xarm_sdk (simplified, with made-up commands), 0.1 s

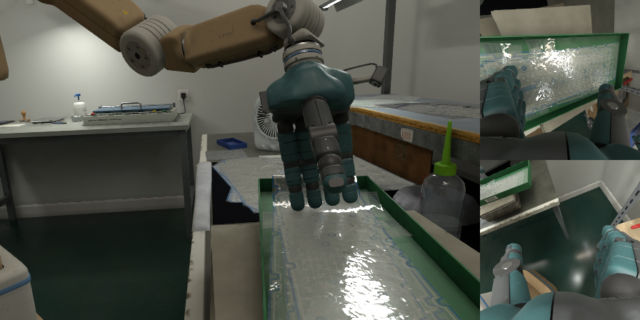R 594 -309 183, 52 51 -68, 49 -84 -25, 156, tips 0 -96 181, 43 93 184, 14 93 184, -14 93 184, -43 93 184. L 711 337 151, 37 -28 -89, 47 -77 43, 156, tips 0 97 180, 43 -93 184, 14 -93 184, -14 -93 184, -43 -93 184. Camera 942 -116 314, -63 74 -24, 76 65 -3
right.set_servo_cartesian([593.9, -308.6, 182.5, -159.8, -43.4, 16.0])
right.set_gripper_position(850)
right.move_thumb(0.0, -95.8, 180.6)
right.move_index(42.7, 92.9, 183.7)
right.move_middle(14.2, 92.9, 183.7)
right.move_ring(-14.2, 92.9, 183.7)
right.move_little(-42.7, 92.9, 183.7)
left.set_servo_cartesian([711.2, 336.8, 150.9, 153.9, -8.8, 35.8])
left.set_gripper_position(850)
left.move_thumb(0.0, 96.6, 180.3)
left.move_index(42.7, -93.4, 183.6)
left.move_middle(14.2, -93.4, 183.6)
left.move_ring(-14.2, -93.4, 183.6)
left.move_little(-42.7, -93.3, 183.6)

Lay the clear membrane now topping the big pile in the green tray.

right.set_servo_cartesian([593.8, -308.6, 182.6, -159.9, -43.4, 16.1])
left.set_servo_cartesian([702.2, 347.2, 148.6, 153.8, -8.8, 35.6])
left.move_thumb(0.0, 96.0, 180.4)
left.move_index(42.7, -93.3, 183.7)
left.move_middle(14.2, -93.3, 183.7)
left.move_ring(-14.2, -93.3, 183.7)
left.move_little(-42.7, -97.0, 181.5)
